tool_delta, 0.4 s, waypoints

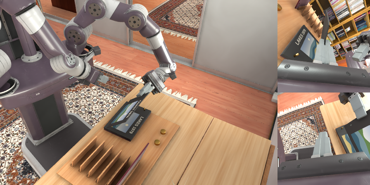R -134 577 760, 48 71 52, 74 0 -67, 0. L 17 637 728, -57 9 -82, -59 -73 33, 2. Base. Camera 741, 1 65 76, 100 -1 0

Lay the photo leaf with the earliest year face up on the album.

R500500500500500500501 L487493496500500466498 B500500500
